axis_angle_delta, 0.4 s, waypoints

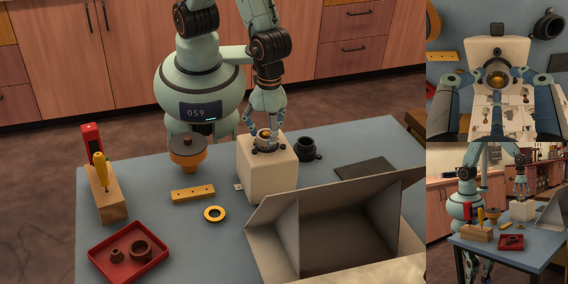R 381 173 180, 0 0 -100, 34 94 0, 50, tips 0 -31 147, 29 17 146, -29 17 147. Base. Camera 1325 11 886, -79 2 -61, 4 100 -3

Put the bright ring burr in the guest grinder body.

position: 0.0 0.0 -1.0; gripper: 3.5; thumb: 0.0 1.4 -0.5; index: -1.7 -1.0 -0.7; middle: 1.9 -1.1 -0.7
base: 0.0 0.0 0.0
